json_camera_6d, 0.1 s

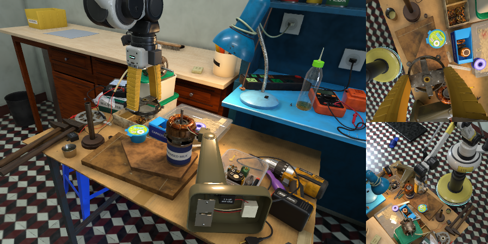R -111 -53 700, -7 87 49, 56 -38 74, 77. Camera 533, 6 -87 -49
{"arm": {"position": [-0.111, -0.053, 0.700], "rotation": [-0.828, -0.321, 0.459, 0.557, -0.376, 0.741], "gripper": 0.077}}

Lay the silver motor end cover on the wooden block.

{"arm": {"position": [-0.112, -0.035, 0.711], "rotation": [-0.828, -0.321, 0.459, 0.556, -0.376, 0.741], "gripper": 0.066}}
